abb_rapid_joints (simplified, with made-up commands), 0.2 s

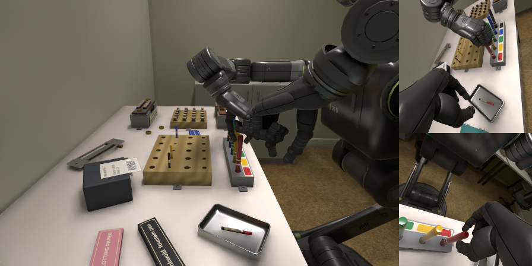R joints 98 5 -79 75 124 -99 -86, 410 60 144, 0 1 -100, -95 32 1, 9, tips 15 30 124, 15 64 125, 6 43 74, -10 41 66, -22 39 60. L joints 80 83 -43 120 112 -79 -14, 386 299 224, 0 0 -100, -58 81 0, 5, tips 16 -32 124, 16 -62 125, 7 -43 75, -10 -40 66, -22 -39 60. Torso joints 181. Base. Camera 522 641 402, 1 -92 -39, -100 -1 1
T_ROB_R: MoveAbsJ [98.2,5.5,-79.1,74.5,123.7,-98.8,-86.4], v10, fine, tool0;
T_ROB_R: g_MoveTo 9.0;
T_ROB_R: Set_thumb [15.0,29.8,124.2];
T_ROB_R: Set_index [15.1,64.2,125.1];
T_ROB_R: Set_middle [6.3,43.5,74.0];
T_ROB_R: Set_ring [-10.1,40.7,65.8];
T_ROB_R: Set_little [-21.6,39.0,59.8];
T_ROB_L: MoveAbsJ [79.9,83.0,-42.8,120.2,112.0,-79.2,-14.3], v10, fine, tool0;
T_ROB_L: g_MoveTo 5.4;
T_ROB_L: Set_thumb [15.7,-32.2,124.0];
T_ROB_L: Set_index [15.5,-61.7,125.5];
T_ROB_L: Set_middle [6.6,-43.5,74.6];
T_ROB_L: Set_ring [-10.2,-40.1,66.0];
T_ROB_L: Set_little [-21.8,-39.3,59.5];
Set_torso [181.3];
Set_base [0.0,0.0,0.0];

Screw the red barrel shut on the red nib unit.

T_ROB_R: MoveAbsJ [104.1,-1.8,-87.8,66.6,128.0,-108.4,-109.7], v200, fine, tool0;
T_ROB_R: g_MoveTo 7.1;
T_ROB_R: Set_thumb [15.0,32.8,124.2];
T_ROB_R: Set_index [15.0,62.0,125.1];
T_ROB_R: Set_middle [6.4,43.2,73.7];
T_ROB_R: Set_ring [-10.1,40.7,65.9];
T_ROB_R: Set_little [-21.4,39.2,59.5];
T_ROB_L: MoveAbsJ [79.9,83.0,-42.7,120.3,112.0,-79.2,-14.2], v10, fine, tool0;
T_ROB_L: g_MoveTo 5.6;
T_ROB_L: Set_thumb [15.6,-32.1,124.0];
T_ROB_L: Set_index [15.7,-61.5,125.5];
T_ROB_L: Set_middle [6.5,-43.0,74.0];
T_ROB_L: Set_ring [-10.2,-40.9,65.9];
T_ROB_L: Set_little [-21.0,-39.6,58.9];
Set_base [0.0,-0.1,0.0];
